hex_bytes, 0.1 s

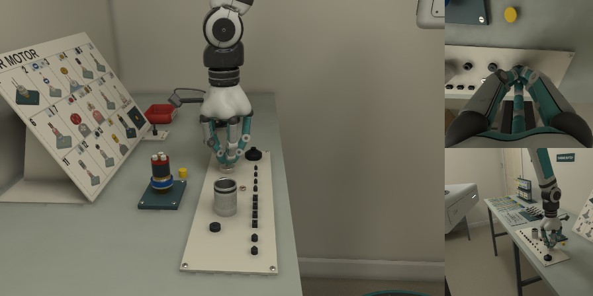R -1 319 717, 0 100 0, 83 0 56, 6, tips 0 -10 149, 11 -3 150, 6 9 151, -7 9 150, -11 -3 149. Camera 1212, -1 39 92, 100 3 0

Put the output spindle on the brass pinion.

7F67FB7E6800800800FFF80081C7D27C88117BF7D37BA7CA80F7E47AB81C80F7B5
